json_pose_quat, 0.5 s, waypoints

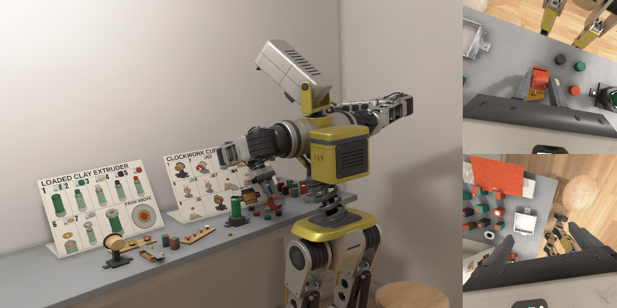R 340 -330 195, 0 0 -100, -84 -54 0, 110. L 409 -50 66, -55 -13 -82, -22 98 0, 34. Base. Camera -1178 1025 645, 85 -48 -20, -50 -86 -8
{"right": {"position": [0.340, -0.330, 0.195], "rotation": [0.001, -0.877, 0.480, -0.002], "gripper": 0.110}, "left": {"position": [0.409, -0.050, 0.066], "rotation": [0.295, 0.106, -0.949, 0.033], "gripper": 0.034}, "base": [0.000, 0.000, 0.000]}

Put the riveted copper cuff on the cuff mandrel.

{"right": {"position": [0.341, -0.330, 0.195]}, "left": {"position": [0.404, -0.057, 0.102], "rotation": [0.219, 0.083, -0.972, 0.019], "gripper": 0.029}}
